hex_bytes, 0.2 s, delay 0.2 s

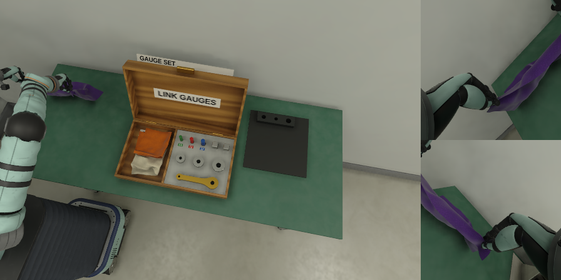R -624 923 598, 0 100 0, 15 0 99, 0, tips 13 32 106, 18 41 105, 6 42 106. L -827 924 635, 0 100 0, -20 0 -98, 0, tips 9 -42 103, 17 -32 101, 2 -45 107. Base. Camera 1107, 0 93 36, 100 0 0

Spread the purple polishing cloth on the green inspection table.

7BF7D06EF7F77FE82BFF280080080080080080080080080082A80F6E7800800800FFF800800800800800800800800800800800800
